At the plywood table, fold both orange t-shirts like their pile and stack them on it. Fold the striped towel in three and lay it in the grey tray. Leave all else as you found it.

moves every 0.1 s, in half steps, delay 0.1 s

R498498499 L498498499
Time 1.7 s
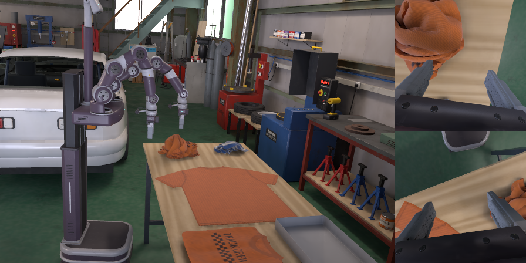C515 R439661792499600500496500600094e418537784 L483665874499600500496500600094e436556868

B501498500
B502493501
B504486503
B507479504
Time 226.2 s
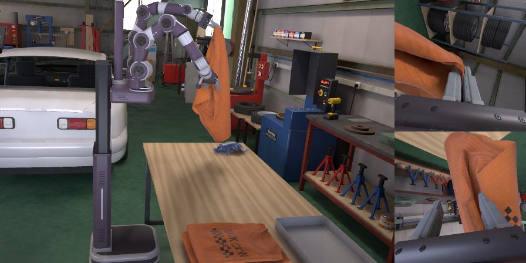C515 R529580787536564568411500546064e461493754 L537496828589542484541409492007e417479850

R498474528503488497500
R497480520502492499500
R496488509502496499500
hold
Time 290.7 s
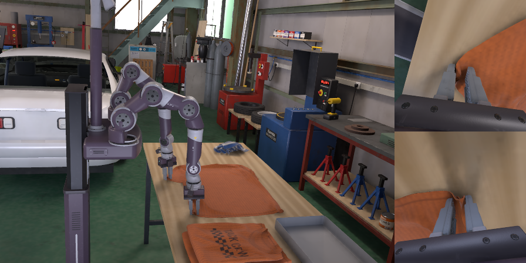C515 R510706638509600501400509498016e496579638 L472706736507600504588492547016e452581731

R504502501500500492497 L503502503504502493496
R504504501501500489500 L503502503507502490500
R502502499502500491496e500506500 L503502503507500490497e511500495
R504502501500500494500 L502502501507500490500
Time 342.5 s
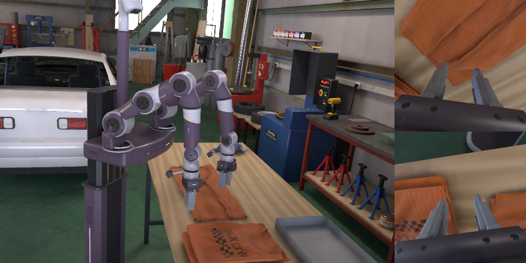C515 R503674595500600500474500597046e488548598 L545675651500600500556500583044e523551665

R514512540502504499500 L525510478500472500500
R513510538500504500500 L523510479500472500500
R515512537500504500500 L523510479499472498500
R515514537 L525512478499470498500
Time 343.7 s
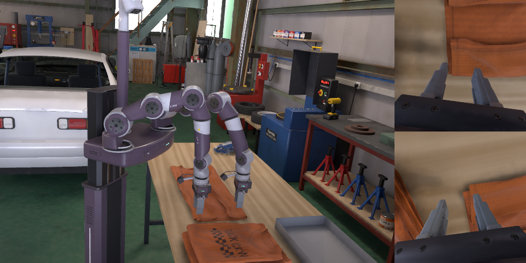C515 R514691618498600505478495597046e499564615 L561691637499600506493494600044e529574656

R512534521504500499500 L517536480501478498500
R508524514 L511526486501484498500
R504512507 L505512494
L500502500500498500500
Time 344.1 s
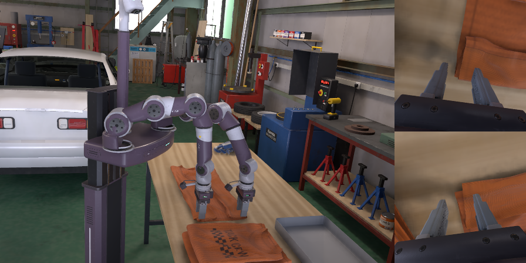C515 R516698622498600507478493597046e501572617 L565698633498600508478492597044e530586654

L498498501
hold
hold
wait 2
R496498499
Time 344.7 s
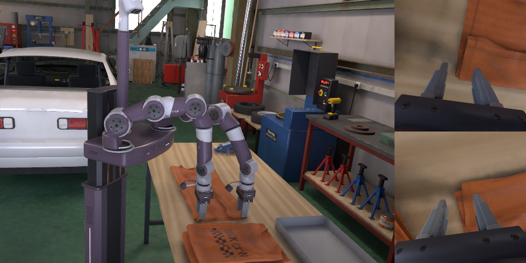C515 R516698622499600507478493597046e501573617 L565698633498600508478492597044e530587654

hold
hold
hold
R500502506 L497500505499500498503
R503506512500500500504 L497504511499500498506
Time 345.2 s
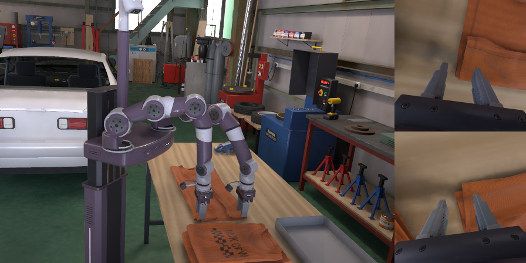C515 R516698622499600507478493597046e501573617 L565698633498600508478492597044e530587654

R504510513 L498508513
R502512514 L499512511498500501500
R503514512 L498514509
R502516506 L497514505499500498500
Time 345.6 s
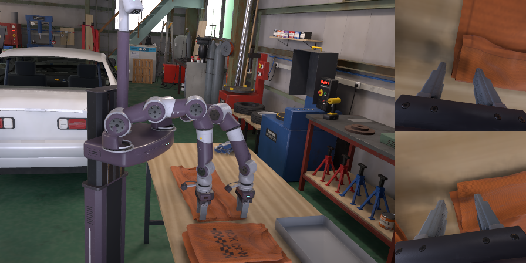C515 R517700624498600507478493597050e502575620 L565700635498600507478493597050e531587655

R499514502 L498512501499500498500
R498510501 L498510501
hold
L498500501
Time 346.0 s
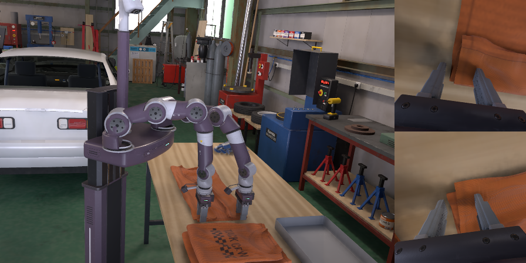C515 R518704625498600507478493597050e503578620 L565704636499600506478493597050e531590655

hold
hold
R498500499 L498500501
R498504499 L498502501
R496504501 L498502501
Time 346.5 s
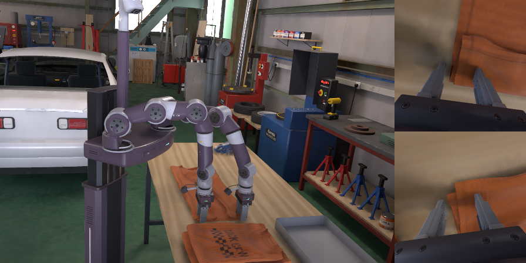C515 R518704625498600507478493597050e503578620 L565704636499600506478493597050e531590655

R496504501 L498504501
R498504501 L496504501
R498504501 L496504501
L498502501
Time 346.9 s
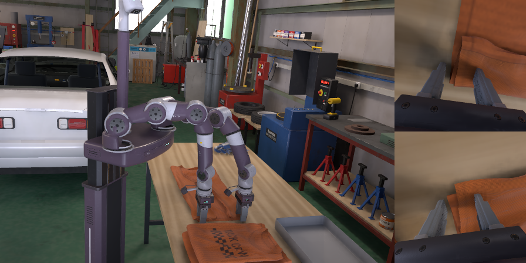C515 R518705625498600507478493597050e503580620 L565705636499600506478493597050e531591655

R496504501 L498504501
R496504501500500500497 L499504502500500500497
R497502503 L497502503
R497502505500500500497 L497502505500500500496
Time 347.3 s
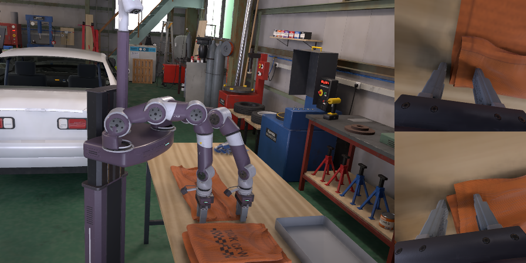C515 R518705625498600507478492597047e503580620 L565706636499600507478493597047e531592655

L497504505
R497504503502500499496 L497504505502500499496
R495504506 L495502506
R495502506500500500496 L497504505501500502497
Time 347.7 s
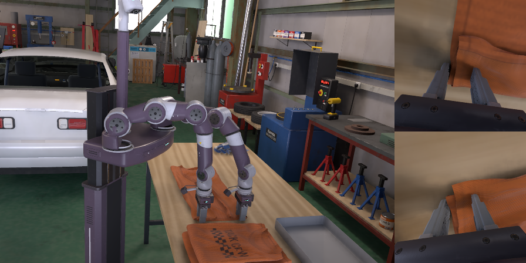C515 R518705626498600509478491597041e503580620 L565706637499600508478492597040e531592655

R495502506502500501500 L498504507502500501500
R497504505502500501496 L498502507502500499496
R497504505 L495502506502500499500
R497504505502500499496 L495504506502500501496
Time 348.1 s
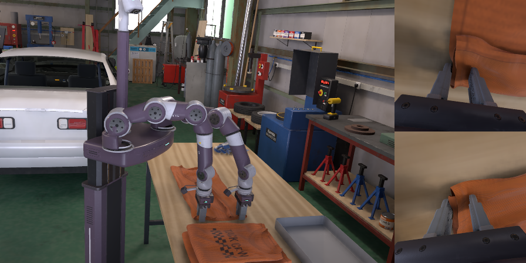C515 R517705627498599510478490597033e503580620 L565706638499600510478490597033e531592655

R498502507504500501500 L495504506502500501500
R497502505504500501496 L497504505502498501496
R497502505504500501500 L496504507504498501500
R497504505504500501496 L496504507504500501495
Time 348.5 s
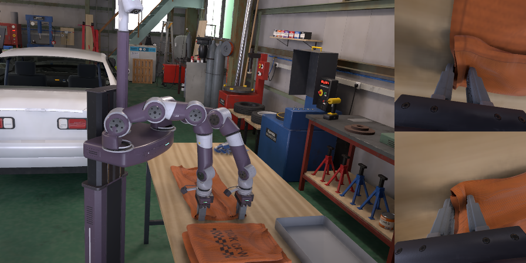C515 R517705628497599513478487597026e502580620 L564706639498599512478488597026e531592655

R496504507506500500500 L496504507507500502500
R498504507507500502495 L495504506507500502496
R496502507509500504500 L495504506509500502500
R498502507509500502494 L496504507507500502496
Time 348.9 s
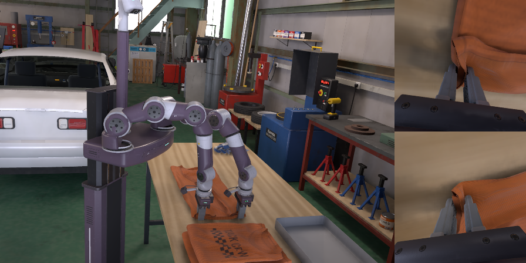C515 R517705629496598517478483596019e502581619 L564706640497599517478483596018e531594654

R498502507 L496504507505500503500
R498502507502500499495 L496504507502500501496
R498502507 L496502509502500499500
R498502507502500499495 L496502509502500499495
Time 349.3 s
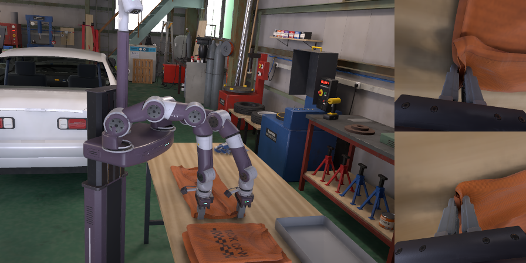C515 R516705630495598520478479595011e502581618 L564706641496598519478480596012e530595654

R498502507 L496502507
R497504503500500500497 L495502506500500500497
R497502503 L497504505
R497504503500500500497
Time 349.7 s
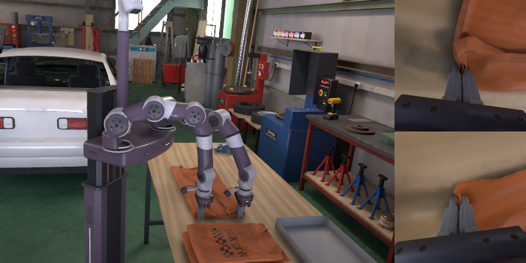C515 R516705631495598521478479595007e502581618 L564705642496598520478480595006e530594654

hold
L497502503500500500497
hold
hold
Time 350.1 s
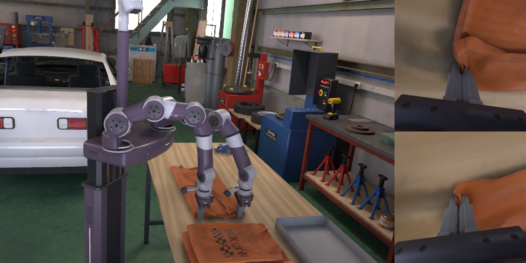C515 R516705631496598521478479595007e502581618 L564705642496598520478480595005e531594654

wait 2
R494490508494500500500 L496490509496500499500
R492476517489500499500 L497474518491500498500
R491462528487500498500 L493460527489500499500
R487454535487500498500 L493450533487500498500
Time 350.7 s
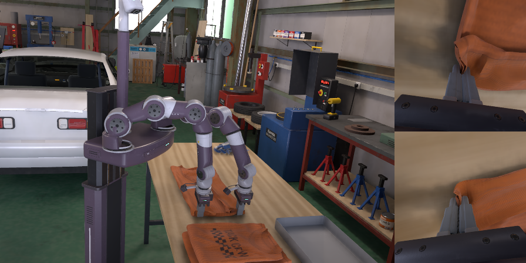C515 R516704632496598518478481596007e501578622 L564704643496598518478482596004e531589656

R486452537489500497500 L490448536489500497500
R486452537489500497500 L491450540491500498500
R486452539491500498500 L491450540491500498500
R487452541491500498500 L489452541491500498500
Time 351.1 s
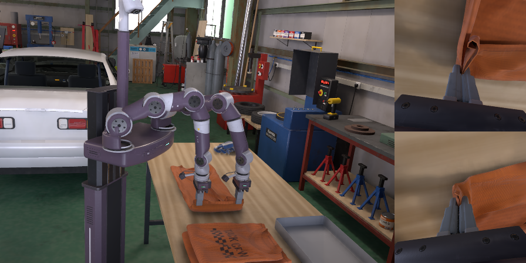C515 R514692640498600507478492597007e498567632 L562693651498600508478492597004e533574663

R488452539491500498500 L489452541491500498500
R488452539491502498500 L490450538491500498500
R488452539494502500500 L490450538
R488450539 L488450539
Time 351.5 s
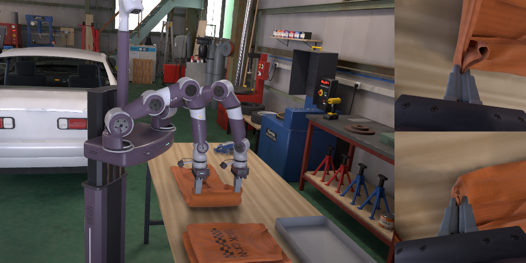C515 R512682649500600501478499597007e492558641 L560682660500600500478500598004e532561671

R488450539500500500500 L488450539
R488450539 L488450539
R488450539 L488450539
R486450537 L490448536
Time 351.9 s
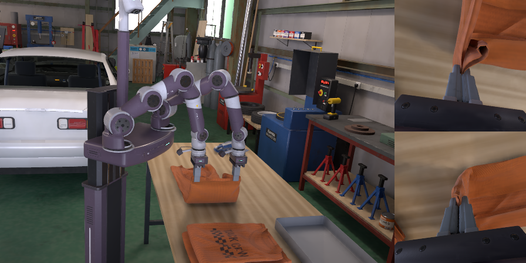C515 R510671658500600500478501598007e484550645 L558671669500600500478500598004e528551679

R488448537 L490448536
R490450536 L490450536
R490460530 L490460530
R492472521 L491470519
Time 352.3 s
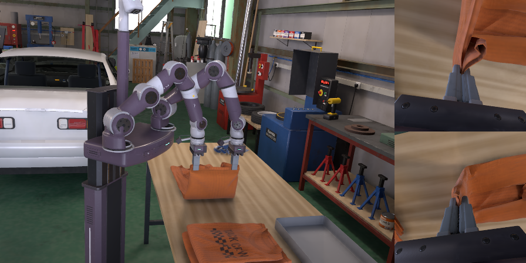C515 R508660667500600499478501598007e477543648 L556660677500600500478500598004e523541685

R496484509 L496484509500500500500
R498494501
hold
hold
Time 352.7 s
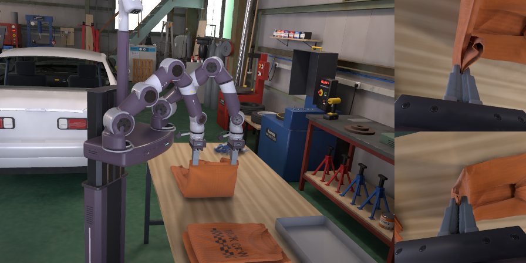C515 R507656670500600500478500598007e475541648 L556657680500600500478500598004e521538688

hold
hold
L497498497
L497498497
hold
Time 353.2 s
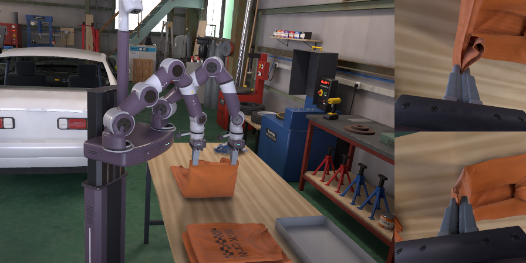C515 R507656669500600500478500598007e475541648 L556657680500600500478500598004e521538688

hold
B498502500
B493509500
B485520500
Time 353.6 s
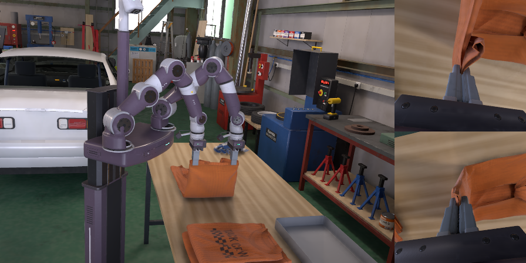C515 R507657670500600500478500598007e475541649 L555657681500600500478500598004e521538688

B476531500
B469539500
B465545500
B463548500
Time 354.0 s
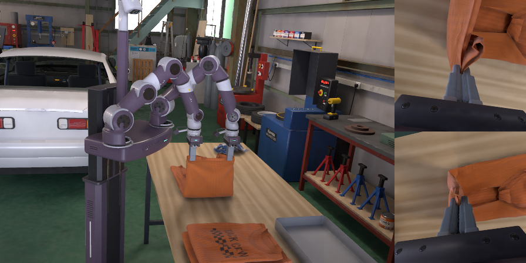C515 R503656688500600500478500598007e471541664 L551656699500600500478500598004e517538703

B464547500
B467543500
B471537501
B477528501
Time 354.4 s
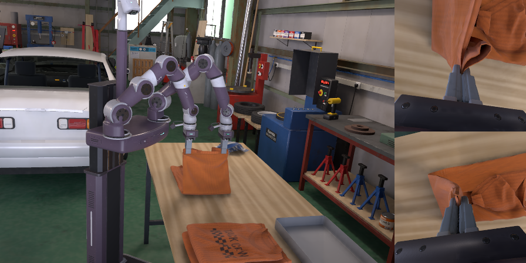C515 R497656713500600499478501598007e466541689 L546657724500600500478500598004e512539728

B486518500
B494508500
hold
hold
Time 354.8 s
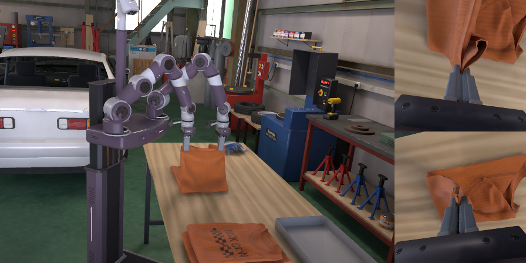C515 R495656721500600499478501598007e463541699 L543656732500600500478500598004e509538739

L499498498
hold
hold
hold
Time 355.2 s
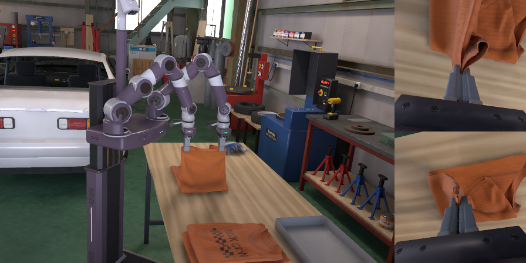C515 R495656721500600500478500598007e463541699 L544657731500600500478500598004e509538739

hold
hold
hold
hold
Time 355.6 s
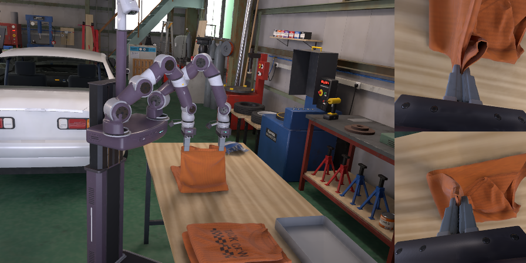C515 R495656721500600500478500598007e463541699 L544656731500600500478500598004e509538739

hold
hold
hold
hold
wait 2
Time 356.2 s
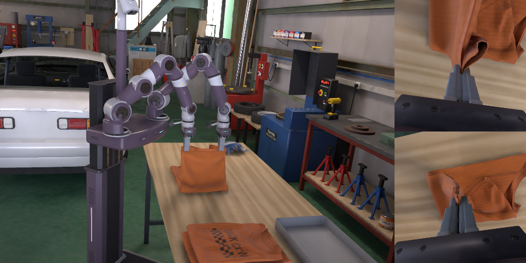C515 R495656721500600500478500598007e463541699 L544656731500600500478500598004e509538739

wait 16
R497498497 L497498497 B500501500
R498498494 L498498494 B499501500
R500498494 L500498494 B498502500
R498498492 L500498492 B497503500
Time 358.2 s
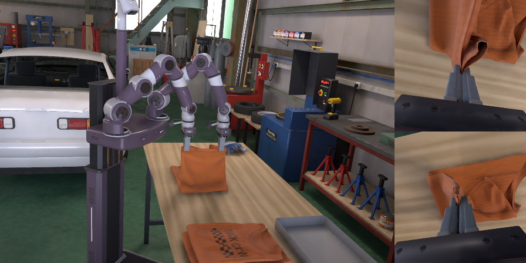C515 R496656721500600500478500598007e463541699 L544657731500600500478500598004e509538739

R497498490 L499496490 B497505500
R501498487 L499498488 B496505500
R502498485 L500498485 B496506500
R501500481 L501498483 B495506500
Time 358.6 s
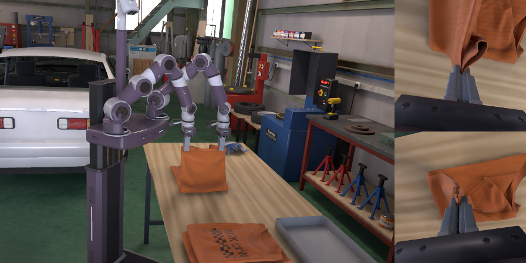C515 R495656721500600500478500598007e463541701 L543656732500600500478500598004e508539740

R501498481 L503498480 B495507500
R503498480 L502498479 B494508500
R502498479 L502496479 B493509500
R502498477 L502496479 B493510500
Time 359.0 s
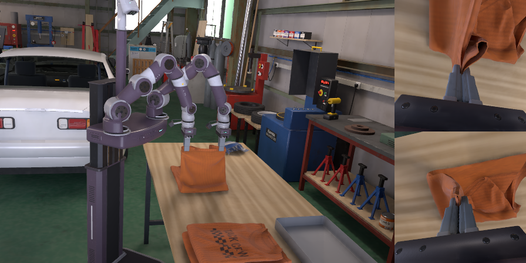C515 R496656721500600500478500598007e463540702 L544657731500600500478500598004e508540741

R503498476 L501498475 B492510500
R503498474 L505498474 B492510500
R502498470 L504498472 B492511500
R504498470 L502498470 B491512500
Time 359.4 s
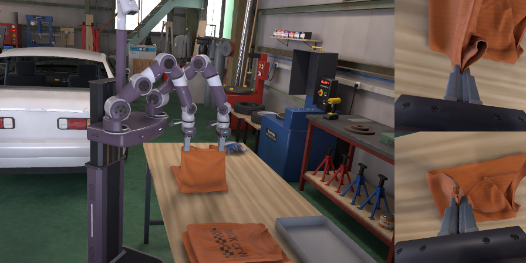C515 R495656721500600500478500598007e463539704 L544656732500600500478500598004e506541744

R506500469 L504498470 B491512500
R504498470 L504496470 B491513500
R504498470 L504498470 B490513500
R506498469 L505500467 B490513500
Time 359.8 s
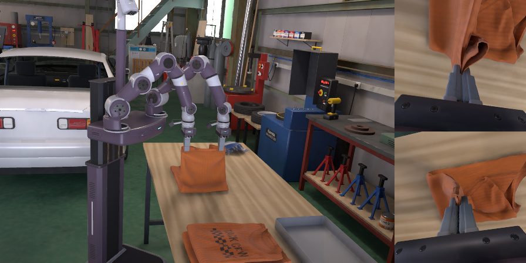C515 R496656721500600500478500597007e463539707 L544656732500600500478500598004e505542747

R505498467 L505498467 B490513500
R505498465 L503496468 B490513500
R505498465 L505498467 B490514500
R505498467 L505498467 B490514500
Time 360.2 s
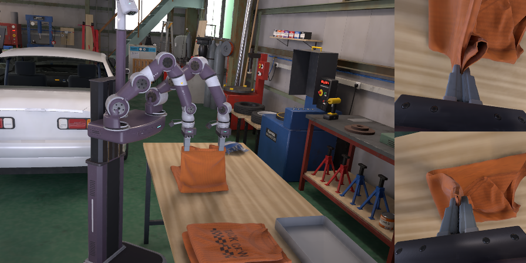C515 R495656721500600500478500598007e462539710 L544656732500600500478500598004e504544750

R505498467 L505498467 B490513500
R505498467 L505498467 B490513500
R505498467 L503496466 B490514500
R505500467 L505496467 B490513499
